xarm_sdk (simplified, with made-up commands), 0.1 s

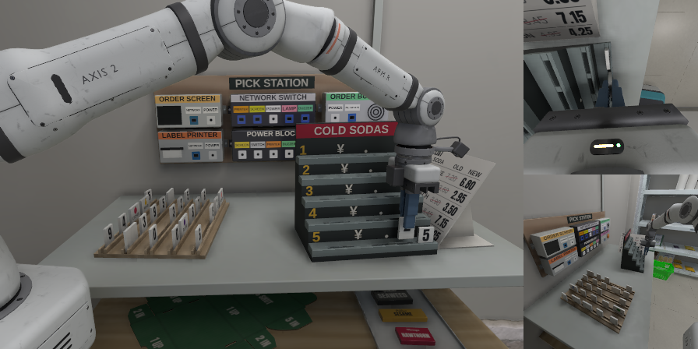R 463 -592 75, 0 1 -100, -97 -25 0, 4. Camera -226 -404 337, 96 15 -24, 15 -99 -1
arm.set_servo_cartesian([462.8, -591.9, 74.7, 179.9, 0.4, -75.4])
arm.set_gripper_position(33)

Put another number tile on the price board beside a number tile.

arm.set_servo_cartesian([464.3, -591.6, 74.2, 179.7, 0.1, -75.9])
arm.set_gripper_position(2)
